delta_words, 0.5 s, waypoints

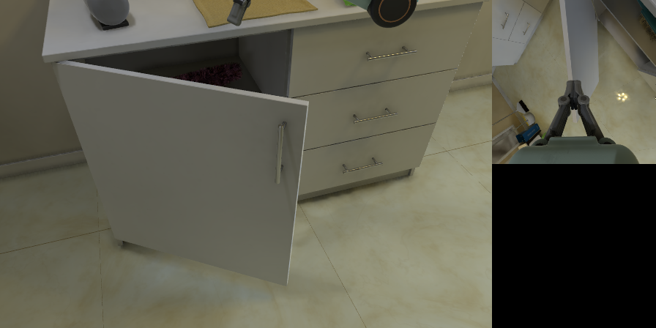R -24 343 834, -40 88 -23, 34 38 86, 0. Base. Camera 1252, 0 67 74, 100 1 0

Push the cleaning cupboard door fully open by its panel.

R right 0 tipaway 0 B526385571
